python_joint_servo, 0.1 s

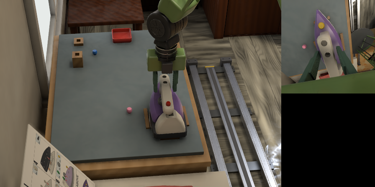R joints 2 25 129 4 27 48, 629 -8 112, -3 3 -100, -80 -59 0, 48. Torso joints 586. Base. Camera 70 962 1054, 42 -63 -65, -83 -55 0
arm.servo_j([0.029, 0.442, 2.259, 0.073, 0.470, 0.841])
arm.gripper.move(0.048)
torso.move(0.586)
base.move(0.000, 0.000, 0.000)

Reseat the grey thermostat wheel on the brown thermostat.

arm.servo_j([0.010, 0.439, 2.277, 0.062, 0.443, 0.869])
